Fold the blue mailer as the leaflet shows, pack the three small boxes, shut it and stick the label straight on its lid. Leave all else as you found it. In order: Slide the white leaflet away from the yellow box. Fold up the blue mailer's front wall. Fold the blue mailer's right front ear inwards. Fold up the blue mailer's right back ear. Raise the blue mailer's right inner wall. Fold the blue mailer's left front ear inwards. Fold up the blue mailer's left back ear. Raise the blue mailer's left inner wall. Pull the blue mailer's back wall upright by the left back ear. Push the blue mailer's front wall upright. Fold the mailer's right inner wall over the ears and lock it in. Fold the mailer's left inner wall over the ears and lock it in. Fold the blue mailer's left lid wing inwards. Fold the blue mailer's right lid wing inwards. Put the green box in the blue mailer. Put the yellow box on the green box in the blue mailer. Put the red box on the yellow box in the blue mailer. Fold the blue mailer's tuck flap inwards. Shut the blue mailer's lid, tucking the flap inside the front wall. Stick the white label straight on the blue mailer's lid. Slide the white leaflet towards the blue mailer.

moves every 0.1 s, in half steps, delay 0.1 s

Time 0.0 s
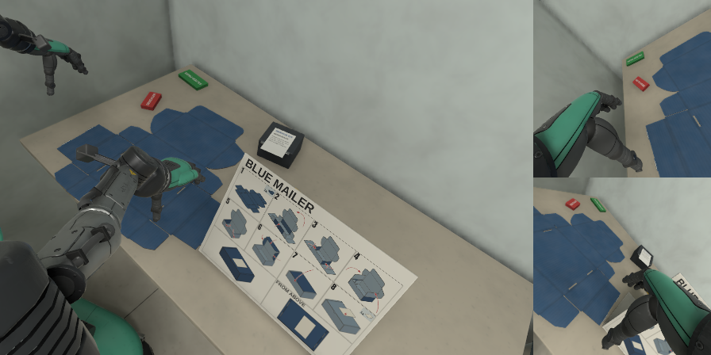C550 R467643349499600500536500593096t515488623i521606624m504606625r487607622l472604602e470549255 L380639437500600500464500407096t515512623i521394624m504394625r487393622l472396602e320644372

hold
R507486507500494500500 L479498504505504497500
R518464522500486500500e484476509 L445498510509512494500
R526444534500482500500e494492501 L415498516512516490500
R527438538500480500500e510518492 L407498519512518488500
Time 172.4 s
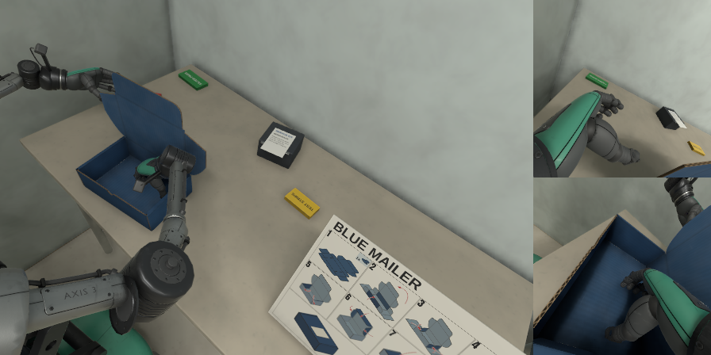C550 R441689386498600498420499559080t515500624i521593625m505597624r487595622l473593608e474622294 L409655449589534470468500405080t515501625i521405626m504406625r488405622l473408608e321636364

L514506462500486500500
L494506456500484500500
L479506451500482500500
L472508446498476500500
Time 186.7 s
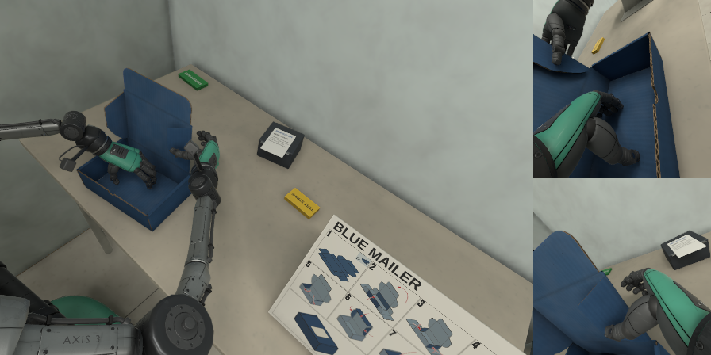C550 R465655399427535559563500578076t517503625i521594625m504594625r487595622l472594607e484620269 L428688391502600504400502505081t515501624i521405625m504405625r488405622l472406607e324635365

R523486423492476488500e526464438
R540480420489474484500t499497500
R553476419487474481500t499495499 L494542501m499492501
R548482434489480486500
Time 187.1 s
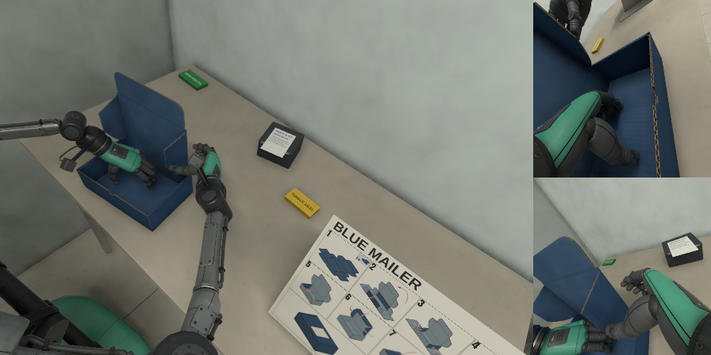C550 R469652382423545545550499587077t515503625i521594625m504594625r487595622l472594607e490612257 L428688391502600504400502505081t515501624i521405625m504405625r488405622l472406607e324636365

R529490465493488493500
Rt500499500
hold
Lt497488502
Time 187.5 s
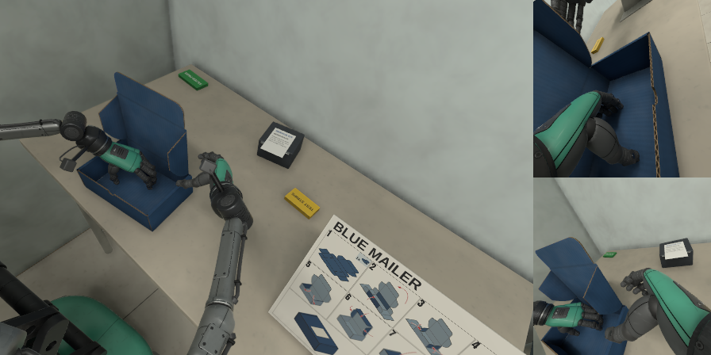C550 R473650375422550538544500590080t515500624i521594625m504594625r487595622l472594607e491609254 L428688390502600504400502505081t515501624i521405625m504405625r488405622l472406607e324636365

hold
Lm499493501
R505506507 Lm499493502
R507508507 Lt499495501i500501501m500496502
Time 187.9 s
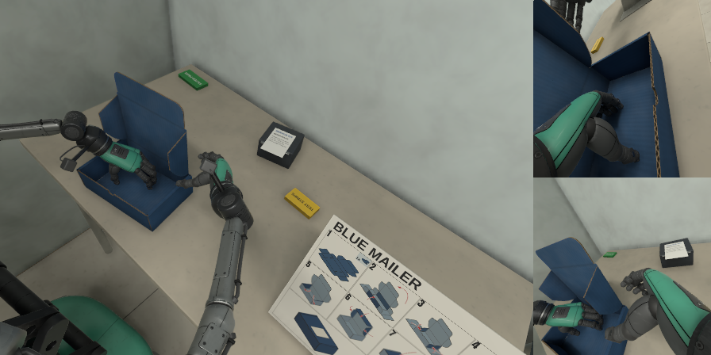C550 R473650375422550538544500590080t515499624i521594625m504594625r487595622l472594607e491609254 L428688390501600504400501505080t515500625i521405625m504405625r488405622l472406607e324635366

Lt500495501i500504501m500501501
Lt500491501i500506501m500503500
Lt500483501i500509501m500504501
Lt500479501i500510501m500504501
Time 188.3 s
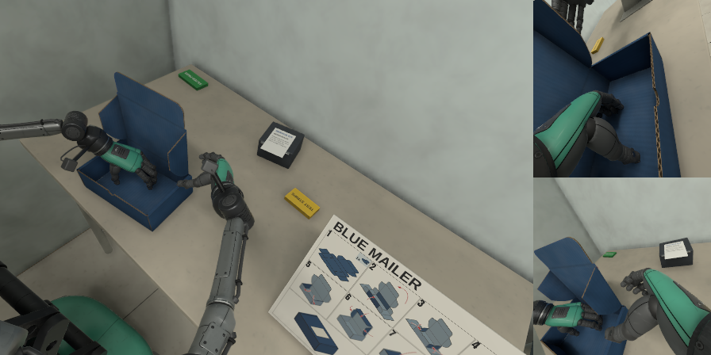C550 R474650375422550538543500590080t515499624i521594625m504594625r487595622l472594607e491609254 L429688391502600504400502505080t515502625i521407626m504407625r488405622l472406607e325635366

R504496503498500498500 L490540500t500480501
R511466488495500493500 L490522500i500509501
R518430471494500487500 L490502500
R522408459493500482500 L490482500t500485500m500504500
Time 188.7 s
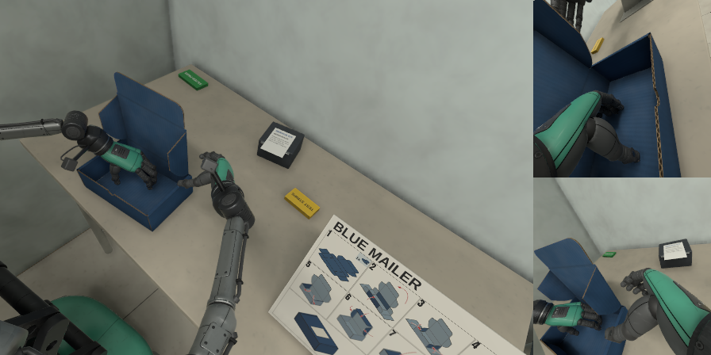C550 R474648374423552537543500590080t515499624i521594625m504594625r487595622l472594607e491607253 L429688391501600504400501505076t515499625i521408626m504407625r488405622l472406607e325635366

R521402455491498482500 L494458497498498500500t500494500i500504500m500501500
R519402453491498484500 L494430489498492500500t500515499i500491499m500495500
R517408454493498484500 L490416480496488497500t500516499m500495500
R512442472496498489500 L485428481498488500500
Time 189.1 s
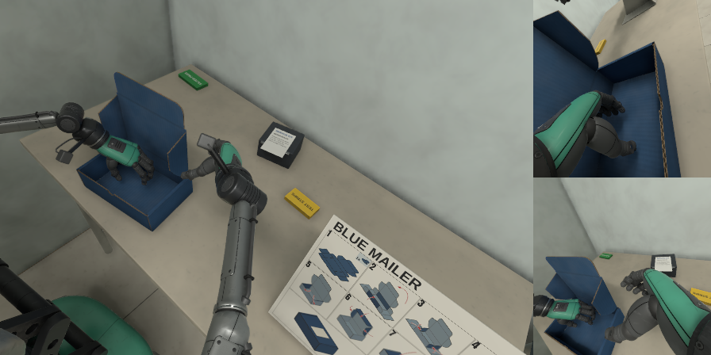C550 R479630366430563534543500590080t515499624i521594625m504594625r487595622l472594607e494592243 L427680390501600503400501503063t515489626i521412626m504409626r488405622l472406607e322634367

L490462490498494500500t500504499
R500502502498498502500 L498490498
hold
hold
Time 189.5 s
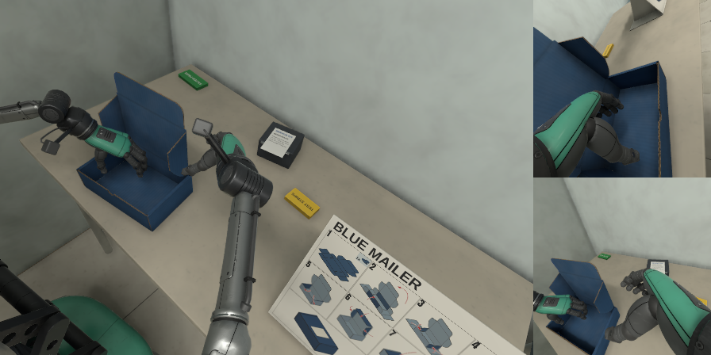C550 R481622362433567532543500590080t515499624i521594625m504594625r487595622l472594607e494588240 L425671387501600502400501498079t515500625i521406626m504406625r488405622l472406607e319633367

hold
R499496496 L479476492500496500500
R497496495 L458452486500490500500
R497496495502500500500 L447438481500486500500
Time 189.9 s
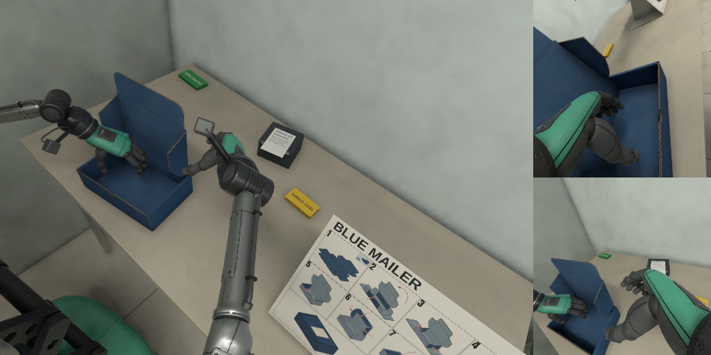C550 R481622362432567531542500591080t515499624i521594625m504594625r487595622l472594607e494588240 L424669387501600501400501497080t515500624i521406626m504406625r488405622l472406607e318633368

R495496495 L441442480500488502500
L425450485501488504500
L408458490503488507500
L402462501503488507500
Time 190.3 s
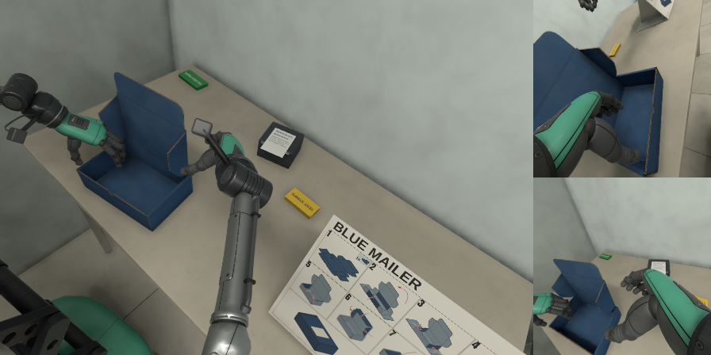C550 R480621361432566532543500591080t515499624i521594625m504594625r487595622l472594607e493587239 L412658384501600502401501488080t515501624i521406626m504406625r488405622l472406607e306629367

L408464515503488505500
L420466533503486505500
L435468551503484505500
L449468572503484505500
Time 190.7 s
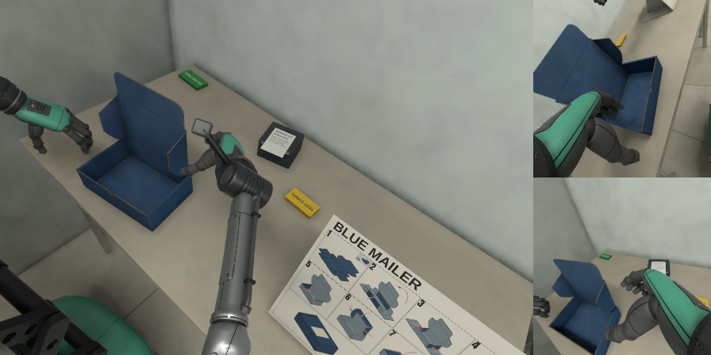C550 R480621361432566532542500591080t515499624i521594625m504594625r487595622l472594607e493587239 L393650386497600505402498479080t515501624i521406626m504406625r488405622l472406607e289618366

L462470588505482505500
L472470601505480505500
L477470608506480503500
L481470610506480503500
